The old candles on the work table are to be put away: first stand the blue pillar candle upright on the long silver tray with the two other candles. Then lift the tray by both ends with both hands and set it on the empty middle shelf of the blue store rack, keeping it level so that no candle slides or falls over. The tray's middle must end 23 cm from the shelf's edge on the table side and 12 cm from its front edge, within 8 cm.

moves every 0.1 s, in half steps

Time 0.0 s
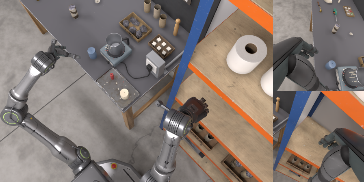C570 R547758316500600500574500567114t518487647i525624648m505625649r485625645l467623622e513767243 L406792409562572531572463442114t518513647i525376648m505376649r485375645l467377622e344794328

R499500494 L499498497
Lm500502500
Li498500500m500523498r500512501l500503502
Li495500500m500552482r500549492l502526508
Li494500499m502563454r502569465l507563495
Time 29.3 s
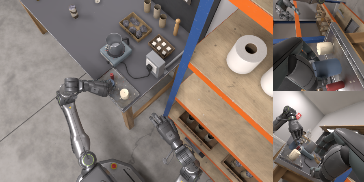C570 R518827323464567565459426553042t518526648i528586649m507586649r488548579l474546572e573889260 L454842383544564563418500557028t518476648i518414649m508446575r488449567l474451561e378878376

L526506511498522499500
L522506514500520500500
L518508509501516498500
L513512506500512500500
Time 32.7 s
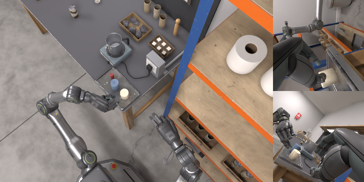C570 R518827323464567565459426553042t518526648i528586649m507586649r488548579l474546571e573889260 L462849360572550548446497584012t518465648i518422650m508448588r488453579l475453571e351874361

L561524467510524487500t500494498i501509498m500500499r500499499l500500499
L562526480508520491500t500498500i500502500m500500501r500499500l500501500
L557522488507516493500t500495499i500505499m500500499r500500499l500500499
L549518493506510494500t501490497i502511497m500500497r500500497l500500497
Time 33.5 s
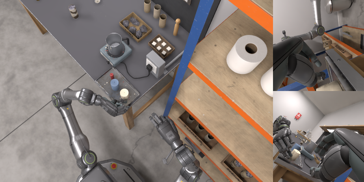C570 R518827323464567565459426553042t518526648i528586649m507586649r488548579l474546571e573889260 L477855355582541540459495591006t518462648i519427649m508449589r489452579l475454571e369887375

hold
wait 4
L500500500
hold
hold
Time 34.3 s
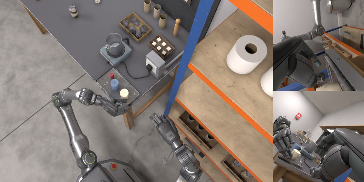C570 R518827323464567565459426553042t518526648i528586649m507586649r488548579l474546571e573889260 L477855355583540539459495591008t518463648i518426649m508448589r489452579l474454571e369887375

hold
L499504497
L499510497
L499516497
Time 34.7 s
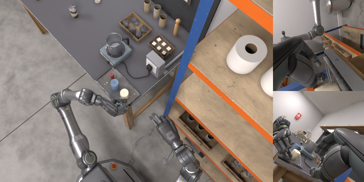C570 R518827323464567565459426553042t518526648i528586649m507586649r488548579l474546571e573889260 L477856355583540539459495591008t518463648i518426649m508448589r489452579l474454571e367887374

L499520497
L499518497
L499516497
L499508497
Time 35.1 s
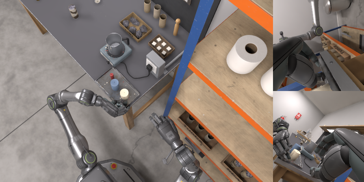C570 R518827323464567565459426553042t518526648i528586649m507586649r488548579l474546571e573889260 L477859355583540540459495591008t518463648i518426649m508448589r489452579l474454571e362886371

hold
hold
Lt500498500i500502500
Lt500494500i500505500
Li500506500
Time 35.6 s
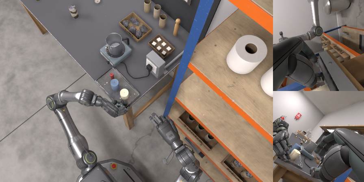C570 R518827323464567565459426553042t518526648i528586649m507586649r488548579l474546571e573889260 L477860355583540539459495591006t517462648i518428650m508448589r489452579l474454571e361885371

Lt501495500i501506500
Lt501495500i501506500
Lt501495500i501506500
Lt501495500i501506500
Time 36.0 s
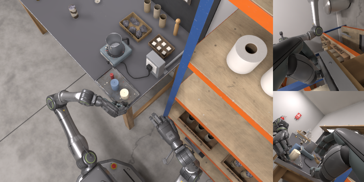C570 R518827323464567565459426553042t518526648i528586649m507586649r488548579l474546571e573889260 L477860355583540539459495591000t517456648i519435650m508448589r489452579l474454571e361885371

Lt500495500i500502500
Lt500498499i500505498
Lt501488496i502515495m500500498r500500498l501500498
Lt503477490i505526489m500501496r500500496l501500497
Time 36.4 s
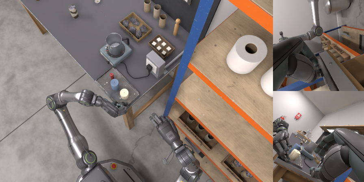C570 R518827323464567565459426553042t518526648i528586649m507586649r488548579l474546571e573889260 L477860355583540540459495591000t517455649i519436650m508448588r489452578l475454571e361885371

Lt504469486i506531485
R498500499 Li506528486m500500496r500500496l501499497
R497512505 L499498497t503471487m500500496r500500497l501499497
R493528515 L499494497t503472488m500500496r500500497l501499497
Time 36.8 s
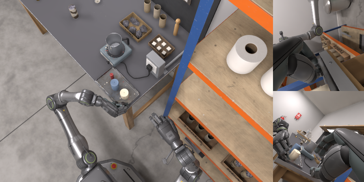C570 R518828324464567565459426553042t518526648i528586649m507586649r488548579l474546571e572890260 L477860355582540540458495591000t518452647i520438650m508449583r489452573l475453566e361885371

R490546524 L499492497m500500496r500500497l500500497
R487558532 L500490496i506529486m500500496r499499497l500500497
R486564534 L505490489m500500496r499499497
R485564535 L510492480m500499497r500499497l500499498
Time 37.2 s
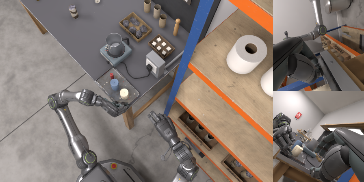C570 R516837329464567565459426553042t518526648i528586649m507586649r488548579l474546571e569899264 L477859355582540540459495591000t519453648i520438650m508449578r488452570l475452563e364886372

R488564535 L518494471
R488564535 L523496463
R488566535 L528496456m500498498r499498499l500499499
R487566536 L529496454
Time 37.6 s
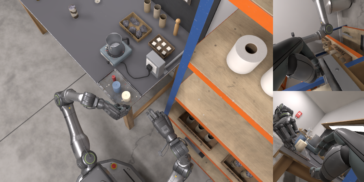C570 R514848336464567565459426553042t518526648i528586649m507586649r488548579l474546571e564911269 L481859350582541540459495591000t519453648i520438649m508447576r488451568l474451561e374889377

R486562534 L530496455
R487558532 L529496457
R490546524 L527496460
R491534518 L522496464
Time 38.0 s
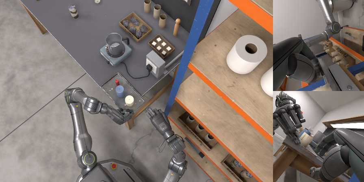C570 R512859342464567565459426553042t518526648i528586649m507586649r488548579l474546572e557921272 L486858343582541540459495591000t519453648i520438649m508446574r488450567l474451561e388891382

R495518508 L519496469
L515496472
L513498480
L510500485
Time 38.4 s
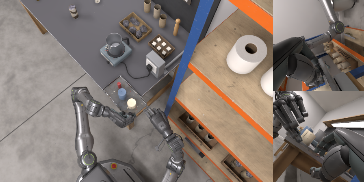C570 R511861343464567565459426553042t518526648i528586649m507586649r488548579l474546571e555924273 L489858339582540540459495591000t519453648i520438649m508446574r488450567l474451561e398891384

hold
Lt501472487r500499499
hold
hold
R491498506
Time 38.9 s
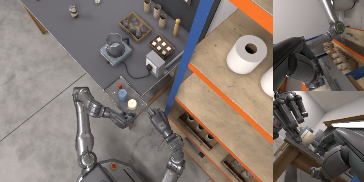C570 R511861343464567565459426553042t518526648i528586649m507586649r488548579l474546571e555924273 L489859338582540540459495591000t518453648i520438649m508446574r488449567l474451561e399892384

R483498515
R475496525
R471496527500502500500
R470494529
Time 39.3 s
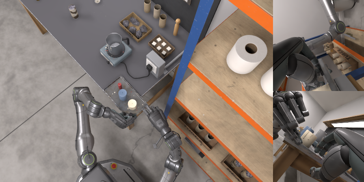C570 R508861347464567565459426553042t518526648i528586649m507586649r488548579l474546571e552923275 L489859338582540540459495591000t518453647i520438650m508446574r488449567l474451561e399892384

R470494529502504501500
R474496524
R478498520
R486496510
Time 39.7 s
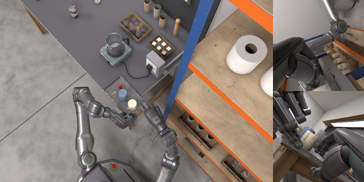C570 R503861352465566566460426554042t518526648i528586649m507586649r488548579l474546572e546923278 L489859338582540540459495591000t518453647i520438650m508446574r488449567l474451561e399892384

R492496505
hold
Rt500502500i500499500m500499500
Rt500505500i500496500m500496500
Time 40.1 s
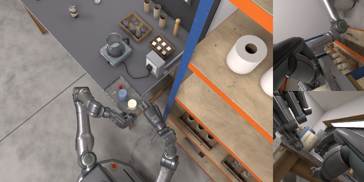C570 R502861353465566566460426553042t518526648i528585649m507585649r488548579l474546572e545922279 L489859338583540539459495591000t518453647i520438650m508446574r488449567l474451561e399892384

hold
Rt500504500i500496500m500496500
Rt500504500i500496500m500496500
Rt500504500i500496500m500496500
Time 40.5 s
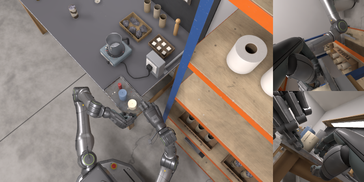C570 R502861353465566566460425553031t518532648i528580649m507580649r488548579l474546572e545923279 L489859338583540539459495591000t518453647i520438650m508446574r488449567l474451561e399892384

Rt500504500i500496500m500496500
Rt500504500i500496500m500496500
Rt500504500i500496500m500496500
Rt500504500i500496500m500496500
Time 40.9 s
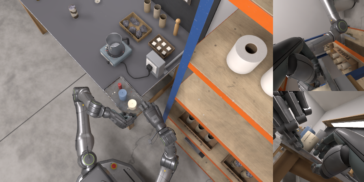C570 R502861353465566566460425553021t518537648i528575649m507575649r488548579l474546572e545923279 L489859338583540539459495591000t518453647i520438650m508446574r488449567l474451561e399892384

Rt500504500i500496500m500496500
Rt500499500i500496500m500496500 Lt500472488
Ri500495500m500496500
Ri500495500m500496500
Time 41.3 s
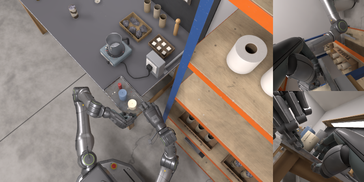C570 R502861353465566566460425553015t518537648i528570649m507570649r488548579l474546572e545923279 L489859338583540539459495591000t518453648i520438650m508446574r488449567l474451561e399892384

Ri500495500m500496500
Ri500500499m500496500
Ri500501500m500496500
Rt500507498i499496499m500498499r500500499l501500499
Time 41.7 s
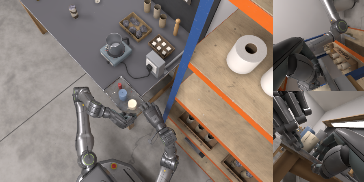C570 R502861353465566566460425553014t518536648i528568649m507566650r488548579l474546571e545922279 L489859338582540540459495591000t518453648i520438650m508446574r488449567l474451561e399892384

Rt500509498i499495499m500498498r500500498l501500498
Rt500509498i499495499r500500497l500500497
Rt500509498m500496498r500500497
Ri499495498r500501497l500501497
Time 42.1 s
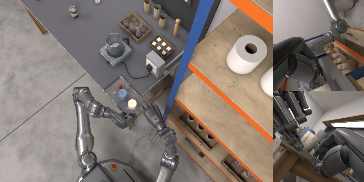C570 R502861353465566566460425553011t518538648i528566649m507567649r488548576l474547568e545923279 L489859338582540540459495591000t518453648i520438650m508446574r488449567l474451561e399892384

Rt501510497i499494498m500495498
Rt501511497r500501498l501501498
Rt501512497i499494498m499494498r500501498
Rt501513496i499493497l500500499 L499500497
R499502497 L499504497
R501502498498498499500t501516495i499493497m500494497r500500498l500500499 L500506496
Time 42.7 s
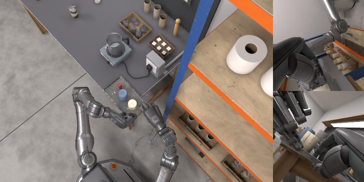C570 R502861353465566567460425553010t518538648i528565649m507566649r488549572l474548566e545923278 L489859338583540540459495591000t518453648i520438650m508446574r488449567l474451561e399892384

R501500498498494499500 L503504495
R503500499498492499500t502518494i498492497m500493496r500501498l501501498 L506502494500498500500
R503500499498488499500 L509500494
R503500499498488499500t501520494i498490497m499492497 L510500495502496501500
